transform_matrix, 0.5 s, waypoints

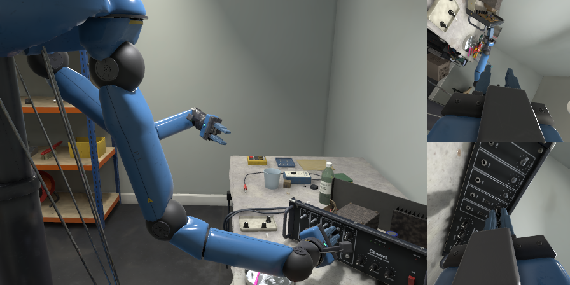R 552 -490 866, 98 15 -12, 0 61 79, 13. L 606 2 1038, -17 -97 -17, 27 -21 94, 34. Base. Camera -277 -909 1393, 65 71 -28, 74 -67 0
right matrix: -0.187 0.002 0.982 0.552 0.780 0.608 0.147 -0.490 -0.597 0.794 -0.115 0.866; gripper: 0.013
left matrix: 0.949 0.267 -0.167 0.606 -0.111 -0.210 -0.971 0.002 -0.294 0.941 -0.170 1.038; gripper: 0.034
base: 0.000 0.000 0.000

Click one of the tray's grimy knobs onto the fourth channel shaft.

right matrix: 0.003 0.004 1.000 0.553 0.792 0.610 -0.004 -0.486 -0.610 0.792 -0.001 0.863; gripper: 0.000
left matrix: 0.949 0.267 -0.167 0.606 -0.112 -0.210 -0.971 0.003 -0.294 0.941 -0.169 1.038
